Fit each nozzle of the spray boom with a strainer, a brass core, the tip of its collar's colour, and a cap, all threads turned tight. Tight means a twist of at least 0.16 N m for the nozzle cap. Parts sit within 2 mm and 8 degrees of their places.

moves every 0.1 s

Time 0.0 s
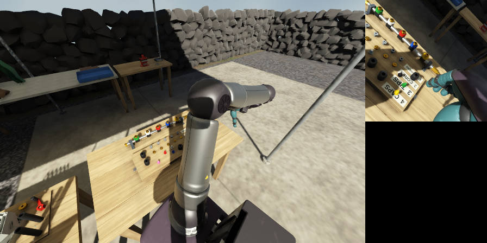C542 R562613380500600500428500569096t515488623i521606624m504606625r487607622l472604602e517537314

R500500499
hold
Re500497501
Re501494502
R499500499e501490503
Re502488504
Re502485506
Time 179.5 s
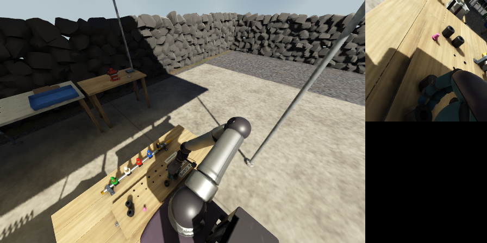C542 R489708344501600500424501435029t515521624i524567625m506565626r490541566l479539560e561590342

R484471511500485500500t501517496i499492498m500496497r500500497
R474470520500480500500t501513497i499494498m500496498l501500497
R463473529499477500500t500513497i499492498m500494498r500500497
R456478535499476499500m500493498r500500497l501501498
R451481538500476499500l501500498
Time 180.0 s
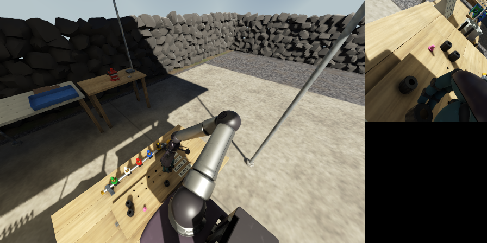C542 R478697353501600500445501417026t515524624i524566625m506566625r490540562l479540556e549587349

R449482539500476500500t501513497r500500497l500500498
R449483539500476500500t501514497i499492498l500500498
R450483538500475500500r500500497l500500498
R450483539500475500500m500493498l500501498
R450483538500475500500t501515497i498491498r500501498l500501498
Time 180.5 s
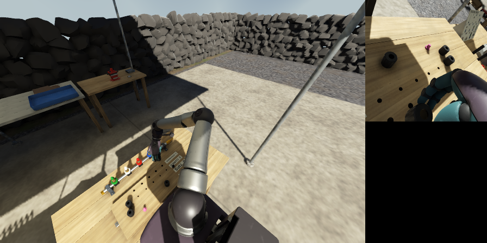C542 R457690370501600500478500402026t515524624i524566625m506566625r491540558l479540553e524593361

R450485539500476500500t501516496m499492497
R452489538500477500500t502517496r499501499l500501499
R459500532500480500500t502518495i499490497r499501499l500501499
R469511524501484500500m500492497
R482517514501490500500r500501499e467527500
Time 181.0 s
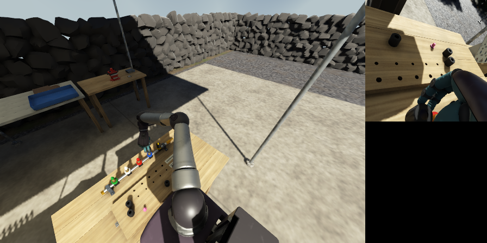C542 R438687385501600500510499400026t515524624i524566626m506565625r490542557l478542551e497603364

R492517507
R498511502
hold
hold
hold
R500500499
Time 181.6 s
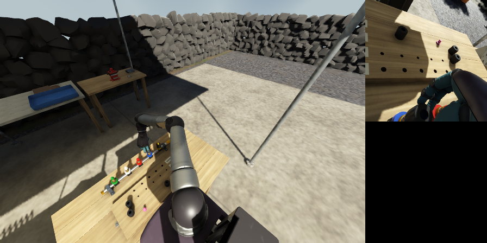C542 R436692387501600500514500401026t515524624i524565625m506565625r490542556l478542551e493608365

R500501499
R500502498
R501504498
R501505499
R501506499
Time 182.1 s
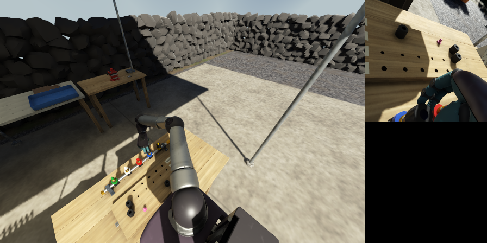C542 R436694387501600500514500401026t515524624i524565625m506565625r490542556l478542551e493609365

R500506499
R500506499
R500507499
R501507499
R501507499
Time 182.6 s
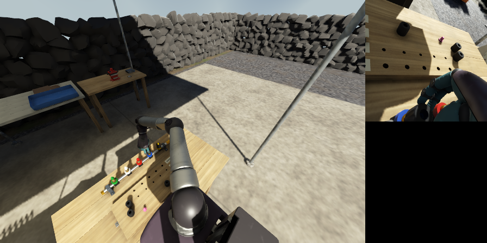C542 R436697387501600500514500401026t515524624i524565625m506565625r490542556l478542551e492611365

R501506499
R500506499
R500506499
R500506499
R501506499
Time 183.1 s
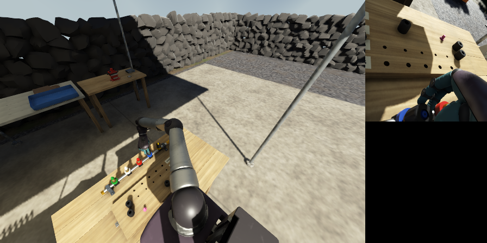C542 R435699387501600500514500401025t515524624i524565625m506565625r490542556l478542551e491612365

hold
R501499499
R502498500
hold
hold
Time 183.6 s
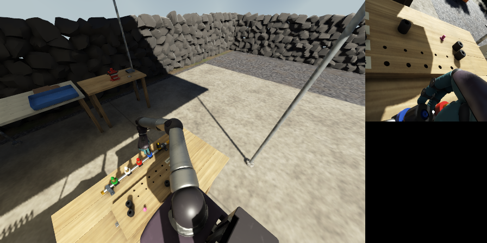C542 R436699387501600500514500401025t515524624i524565625m506565625r490542556l478542551e491612365

hold
hold
R501499499
R502498499
hold
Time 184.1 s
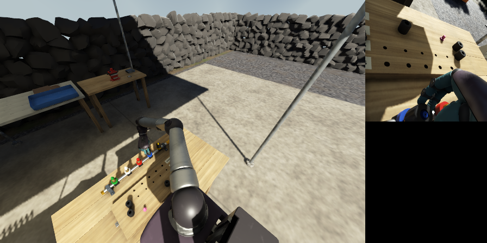C542 R436699387501600500514500401026t515524624i524565625m506565625r490542556l478542551e491612365

R502500499
R501503499
R501505499
R500505499
hold
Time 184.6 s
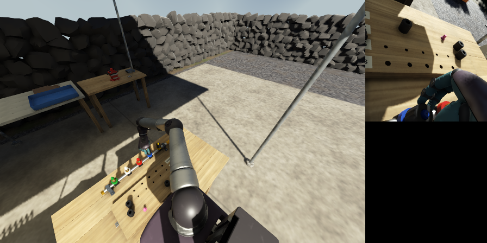C542 R436700387501600500514500401025t515524624i524565625m506565625r490542556l478542551e491613365

hold
R501503499
R501503499500501500500t502526492i497487496m500488495r500501500
R501503499500504500500t503531489i497485495m500486494
R501503499500508500500i497484495
R501503498500518500500
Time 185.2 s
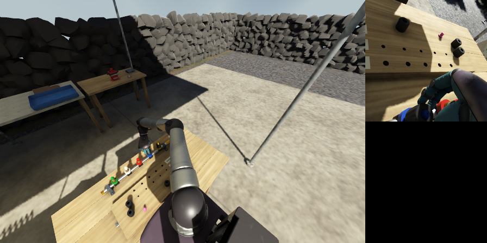C542 R436700387501600500508500400025t515525624i524565625m506565625r490543556l478542551e492613365

R500503498501529500500
R500503498501544500500
R500503499501556500500
R500503499500565500500e561484499
R500503499500569501500
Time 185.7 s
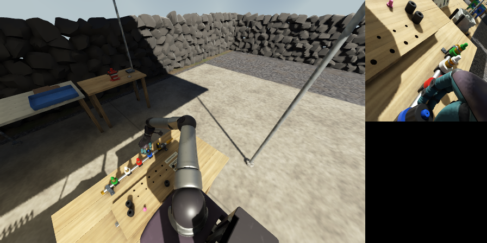C542 R435700387502600501441502419025t515525624i524565625m506565624r490543556l478542551e508608366

R500503499501570501500
R500503499501570501500
R499503499501569501500
R499503499501569501500
R499504499501569501500
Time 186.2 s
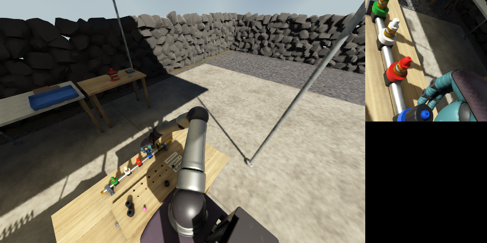C542 R434701388502600500400502507025t515524624i524564625m506564624r490543556l478542551e520591361

R500504499501569500500
R501504499501569500500
R502503500502567500500t507533489i498487496e390458460
R502503501502561500500t506532489i498487495
R503503501502555499500
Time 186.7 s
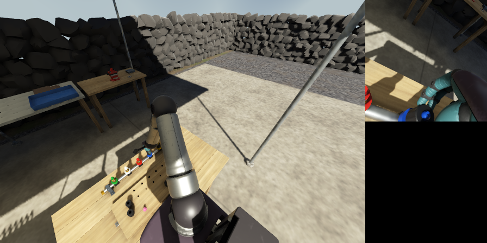C542 R435701388501600499448501585025t512524624i524563625m506564624r490543556l478542551e484569349

R503503500502550499500e414497452
R502503500502545499500
R501502500502541499500e445508464
R501502500501539500500e472509484
R501502500501541500500e494511504
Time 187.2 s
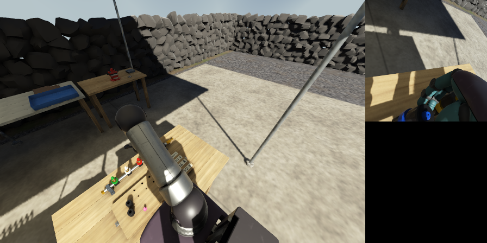C542 R436700389501600501508499600025t512524624i524563624m506565624r490543556l478542551e458568333

R502503500501550500500
R503503500500560500500
R503503499500566500500
R503503498500569500500
R502503498500569500500
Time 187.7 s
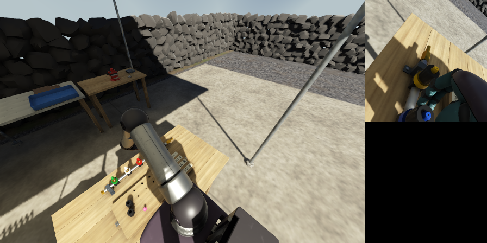C542 R436700389501600502582498557025t511524624i524563624m506565624r490543556l478542551e457577339

R502503497500569500500
R501503497500569500500e507545527
R501503497500569501500e522548536
R501503497500570501500e536552542
R501503497500570501500t506530490i497485495m499484494e543552541
